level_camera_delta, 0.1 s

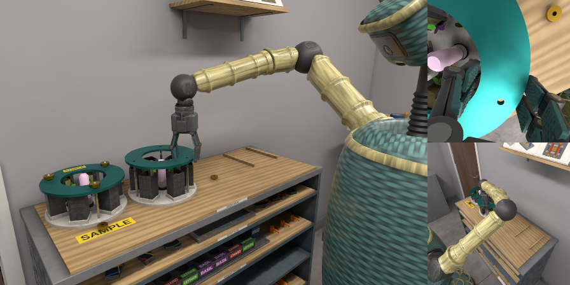R -97 329 974, 0 100 0, 99 0 -15, 61. Base. Camera 1362, 0 28 96, 100 0 0

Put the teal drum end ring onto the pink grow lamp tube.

R501501500500500502489 B500500500
